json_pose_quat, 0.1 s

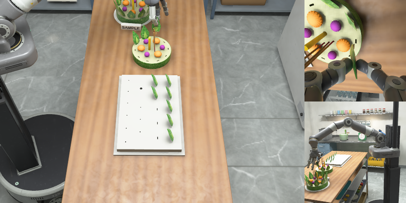R 768 19 141, 4 -28 -96, 61 77 -20, 3, tips 0 -16 175, 30 97 176, 0 10 178, -30 97 176. Base. Camera 182 -1234 1293, 25 55 -80, 92 -40 1
{"arm": {"position": [0.768, 0.019, 0.141], "rotation": [0.062, 0.316, 0.938, -0.129], "gripper": 0.003, "thumb": [0.000, -0.016, 0.175], "index": [0.030, 0.097, 0.176], "middle": [0.000, 0.010, 0.178], "ring": [-0.030, 0.097, 0.176]}, "base": [0.000, 0.000, 0.000]}

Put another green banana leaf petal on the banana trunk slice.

{"arm": {"position": [0.768, 0.018, 0.136], "rotation": [0.066, 0.316, 0.938, -0.128], "gripper": 0.000, "thumb": [0.000, -0.008, 0.172], "middle": [0.000, 0.000, 0.173]}}
